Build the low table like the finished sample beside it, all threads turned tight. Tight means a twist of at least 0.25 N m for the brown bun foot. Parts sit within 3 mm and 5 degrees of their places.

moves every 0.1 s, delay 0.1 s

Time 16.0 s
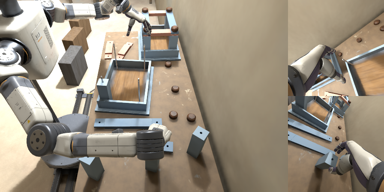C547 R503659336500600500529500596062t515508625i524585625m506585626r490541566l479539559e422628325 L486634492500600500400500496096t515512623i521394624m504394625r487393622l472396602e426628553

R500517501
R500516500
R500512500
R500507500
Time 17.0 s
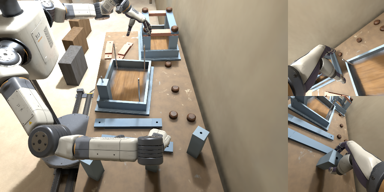C547 R503667337500600500529500596061t515508625i524585625m506585626r490541566l479539559e422632326 L486634492500600500400500496096t515512623i521394624m504394625r487393622l472396602e426628553

Rt500511500i500488500m500488500
Rt500510500i500495500m500494500
Rt500504500i499499500m500498499
Rt501513498i499495499m500494498r500500497l500500498
Rt502521495i499490498m500489496
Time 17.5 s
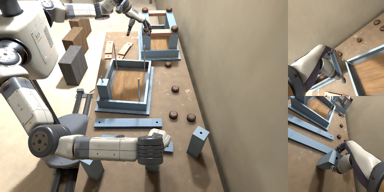C547 R503667337500600500529500596047t515515625i524577626m506577626r490541566l479539559e422632326 L486634492500600500400500496096t515512623i521394624m504394625r487393622l472396602e426628553

Rt502522495i499489498l501500497
R499499500t501524495i499486498m499486496r500500497
R499495501l501500498
R499489503r500500497l500500498
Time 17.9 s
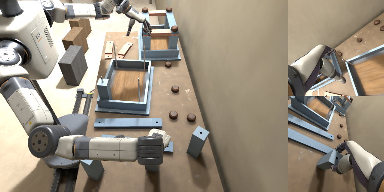C547 R503667337500600500529500596044t515516624i524576625m506576625r490541562l479540556e422632326 L486634492500600500400500496096t515512623i521394624m504394625r487393622l472396602e426628553

R499479508499499500500r500500497l500500498
R497470515e500491497
R496462524500498500500r500501497l500501498e501489497
R494458531501497500500
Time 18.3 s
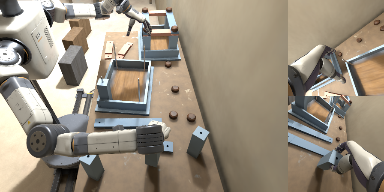C547 R502657341500600499528501596044t515516625i524575626m506575625r490540559l479540554e422630325 L486634492500600500400500496096t515512623i521394624m504394625r487393622l472396602e426628553

R493457535500497500500
R493458536500497500500m500488497r500501498l500501498
R493457537500497500500
R493457538501497500500
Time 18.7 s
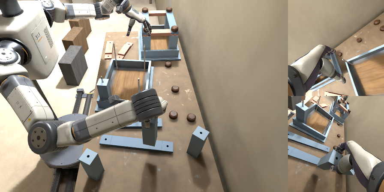C547 R499639356500600499524501597044t515516625i524575626m506575625r490542557l478541552e424626326 L486634492500600500400500496096t515512623i521394624m504394625r487393622l472396602e426628553

R493458537501497500500
R493458537500497501500e516479511
R493459538500497501500e514476510
R493461539500497500500e512474509
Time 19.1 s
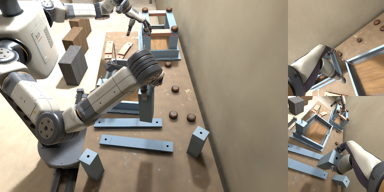C547 R496621372500600499519501598044t515516625i524575626m506575626r490542556l478541551e431620330 L486634492500600500400500496096t515512623i521394624m504394625r487393622l472396602e426628553

R492468542501496500500e511478510
R491476545501497500500
R491486548500497500500
R491492552500497500500
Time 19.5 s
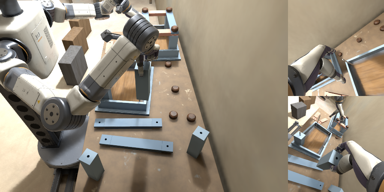C547 R493609391500600500515500599044t515516625i524575626m506575626r490542556l478541551e436611335 L486634492500600500400500496096t515512623i521394624m504394625r487393622l472396602e426628553

R490498553500497500500
R490501550500497500500
R492504542501498500500
R494506531501498500500
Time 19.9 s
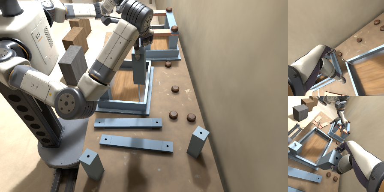C547 R489609413500600499510501599044t515516625i524575626m506575626r490542556l478541551e443611345 L486634492500600500400500496096t515512623i521394624m504394625r487393622l472396602e426628553

R496507518
R498505508
R499502503
hold
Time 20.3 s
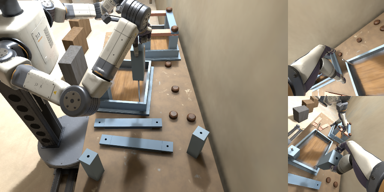C547 R487611420500600500509500600044t515516625i524575626m506575626r490542556l478541551e444613349 L486634492500600500400500496096t515512623i521394624m504394625r487393622l472396602e426628553

hold
hold
R500500499
R501501499
R501501500501500501500e499499498
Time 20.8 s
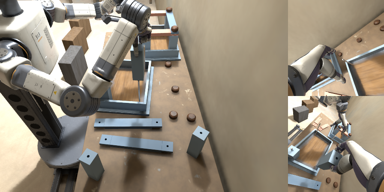C547 R487612420500600500509500600044t515516625i524575626m506575626r490542556l478541551e444613349 L486634492500600500400500496096t515512623i521394624m504394625r487393622l472396602e426628553

R500501500
R500502500
R500503500
R500503500
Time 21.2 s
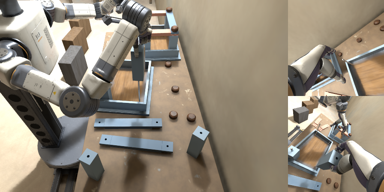C547 R488612420499600501509499600044t515516625i524575626m506575626r490542556l478541551e444613349 L486634492500600500400500496096t515512623i521394624m504394625r487393622l472396602e425628553

R500503500
R500504500
R500504500
R500503500
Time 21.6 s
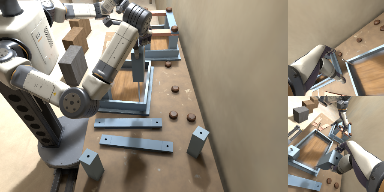C547 R488614420499600501509499600044t515516625i524575626m506575626r490542556l478541551e444614348 L486634492500600500400500496096t515512623i521394624m504394625r487393622l472396602e425628553

hold
R499500500
hold
hold
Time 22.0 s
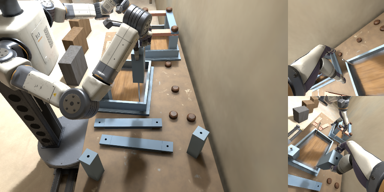C547 R488615420499600501509499600044t515516625i524575626m506575626r490542556l478541551e444615348 L486634492500600500400500496096t515512623i521394624m504394625r487393622l472396602e425628553

hold
R500505500
R500512500500500501500
R500522499
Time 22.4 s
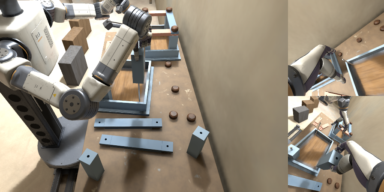C547 R488617420499600501509499600044t515516625i524575626m506575626r490542556l478541551e443615348 L486634492500600500400500496096t515512623i521394624m504394625r487393622l472396602e425628553

R500529499501500501500
R500534500
R500535500501500501500
R500535500
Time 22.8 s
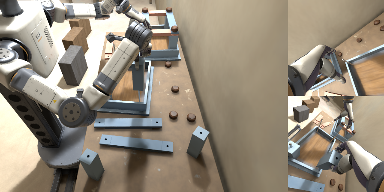C547 R488630420497600502509499600044t515516624i524575626m506575626r490542556l478541551e441622346 L486634492500600500400500496096t515512623i521394624m504394625r487393622l472396602e425628553

R500534500
R500530500
R499526500
R499525500
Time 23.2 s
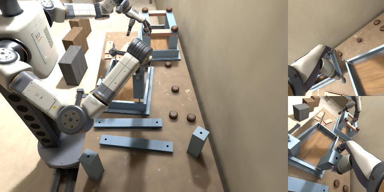C547 R488644420496600502509498600044t515516624i524575626m506575626r490542556l478541551e438630344 L486634492500600500400500496096t515512623i521394624m504394625r487393622l472396602e425628553

R500526501500501499500e493509495
R500527501
R500527500499500499500
R499524500
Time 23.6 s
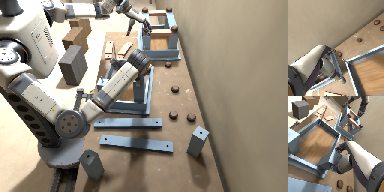C547 R488656420497600502510499600044t515516624i524575626m506575626r490542556l478541551e435635342 L486634492500600500400500496096t515512623i521394624m504394625r487393622l472396602e425628553

R499518500t503524495r500501499
R500511500500500499500
R500507500
hold
